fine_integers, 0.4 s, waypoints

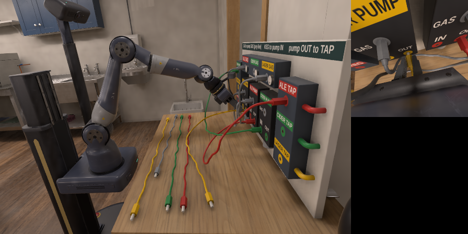R 685 94 114, 68 -1 -74, -2 -100 0, 17. Base. Camera 490 -758 404, -10 94 -34, 99 7 -10
68503,9374,11421,29178,-261,11389,1677,0,0,0

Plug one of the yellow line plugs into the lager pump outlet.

63227,9432,11387,29163,-386,11452,0,-30,2,3
